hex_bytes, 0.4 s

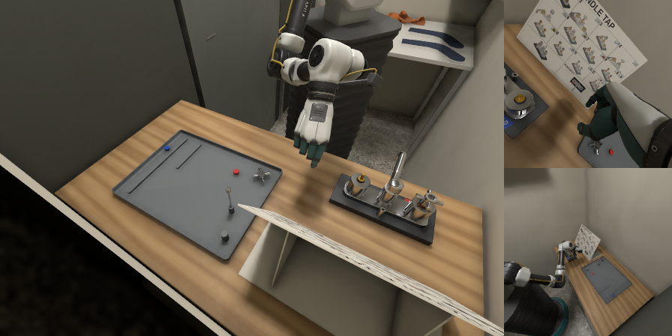R 141 429 397, 0 100 0, -30 0 -96, 22, tips 15 21 124, 15 72 126, 6 43 74, -10 40 66, -22 39 60. Base. Camera 589, -3 76 65, 100 4 0

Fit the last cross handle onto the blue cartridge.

3607C084B7F9803A86C64800800800800800800800800800800800800800800800800800800
